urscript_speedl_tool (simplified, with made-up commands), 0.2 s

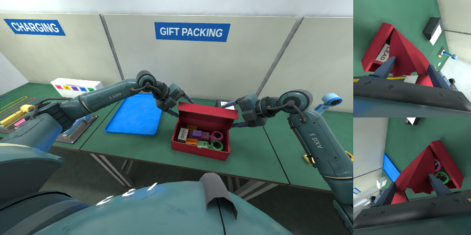R 225 351 362, -51 73 46, 53 69 -50, 85. L 32 352 412, 67 73 15, 71 -68 17, 85. Base. Camera 1352, 0 70 71, 100 0 0

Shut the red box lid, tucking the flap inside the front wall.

right: speedl(in_tool([-0.059, 0.059, 0.024, -0.03, -0.24, -0.21]), a=5)
right: rq_move(58)
left: speedl(in_tool([-0.061, -0.056, 0.027, -0.03, -0.26, 0.27]), a=5)
left: rq_move(58)
set_base([0.000, 0.000, 0.00])
